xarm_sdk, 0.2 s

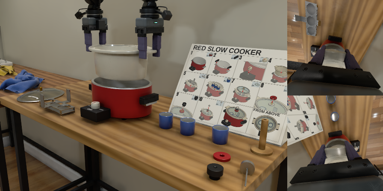R 353 -286 243, 1 1 -100, -100 -5 -1, 60. L 337 13 243, 0 0 -100, 100 5 0, 60. Base. Camera -361 -991 369, 67 69 -26, 72 -70 0
right.set_servo_cartesian([353.0, -285.7, 243.3, -179.7, 0.3, -87.0])
right.set_gripper_position(541)
left.set_servo_cartesian([337.2, 13.2, 243.3, -179.9, -0.2, 93.0])
left.set_gripper_position(540)
base.move(0.0, 0.0, 0.0)

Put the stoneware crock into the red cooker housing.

right.set_servo_cartesian([353.8, -286.3, 234.3, -179.8, 0.2, -86.8])
right.set_gripper_position(418)
left.set_servo_cartesian([338.6, 13.3, 234.3, -180.1, 0.0, 93.2])
left.set_gripper_position(414)
base.move(-0.1, 0.0, 0.0)
